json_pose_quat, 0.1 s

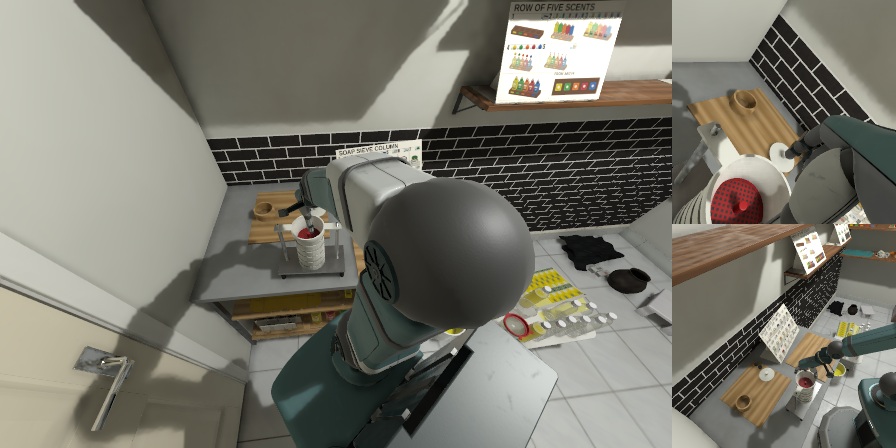R 429 -109 1086, 0 1 -100, 94 -33 0, 61, tips 15 -5 124, 15 99 125, 6 43 75. Base. Head -39 49. Camera 0 123 1598, 51 -42 -75, -63 -77 0
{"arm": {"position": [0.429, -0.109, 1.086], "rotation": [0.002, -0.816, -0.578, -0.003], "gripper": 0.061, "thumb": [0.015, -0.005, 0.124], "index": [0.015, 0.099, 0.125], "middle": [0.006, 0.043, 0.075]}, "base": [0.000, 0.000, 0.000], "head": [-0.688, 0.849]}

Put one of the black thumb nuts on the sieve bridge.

{"arm": {"position": [0.448, -0.126, 1.097], "rotation": [-0.004, -0.815, -0.580, 0.005], "gripper": 0.046, "thumb": [0.015, 0.008, 0.125], "index": [0.015, 0.087, 0.125]}, "base": [0.000, 0.000, 0.001]}
